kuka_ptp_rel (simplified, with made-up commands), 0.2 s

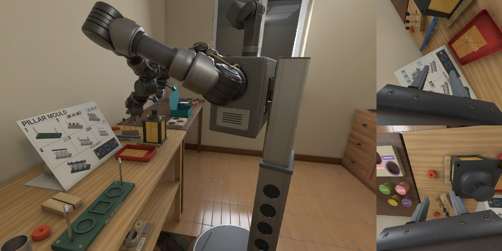R joints 113 13 -117 84 -69 12 131, 626 -150 1013, 21 -3 -98, -48 87 -13, 50. L joints 119 26 -125 128 -55 -34 -118, 558 170 1018, 66 -12 -74, -60 52 -61, 50. Torso joints 721. Base. Camera -135 827 1267, 46 -84 -30, -87 -49 2

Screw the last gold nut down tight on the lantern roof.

R: PTP_REL {A1 1.62, A2 6.29, A3 -0.35, A4 11.50, A5 1.43, A6 -8.94, A7 -1.00}
L: PTP_REL {A1 0.09, A2 -0.28, A3 0.02, A4 0.07, A5 -0.18, A6 0.01, A7 0.38}
